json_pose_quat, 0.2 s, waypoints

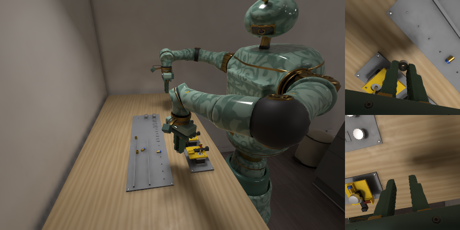R 430 -374 147, 0 0 -100, 1 -100 0, 22. L 454 145 95, 1 0 -100, 55 -83 1, 15. Base. Camera 567 620 495, -16 -87 -47, -99 17 1
{"right": {"position": [0.430, -0.374, 0.147], "rotation": [0.000, -1.000, -0.003, 0.002], "gripper": 0.022}, "left": {"position": [0.454, 0.145, 0.095], "rotation": [0.003, 0.958, 0.287, 0.006], "gripper": 0.015}, "base": [0.000, 0.000, 0.000]}

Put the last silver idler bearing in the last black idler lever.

{"left": {"position": [0.399, 0.128, 0.094], "rotation": [0.002, 0.940, 0.342, 0.002], "gripper": 0.007}}
